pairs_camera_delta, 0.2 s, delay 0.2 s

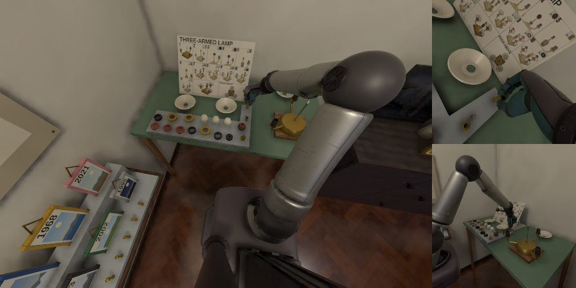R 181 -231 794, 1 50 87, -33 -82 47, 8, tips 15 34 124, 24 57 125, 6 57 125, -10 40 63, -21 39 57. Base. Camera 1427, 0 -50 -87

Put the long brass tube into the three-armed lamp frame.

position x=+30 y=-14 z=-56 rotation rx=-1.2 ry=+2.1 rz=+4.1 grip=-8 thumb thumb_x=+1 thumb_y=+7 thumb_z=-2 index index_x=-1 index_y=-4 index_z=-1 middle middle_x=+0 middle_y=-4 middle_z=-2 ring ring_x=+0 ring_y=+0 ring_z=-4 little little_x=+0 little_y=+1 little_z=-4 | base forward=+0 left=+0 turn_left=+0.0
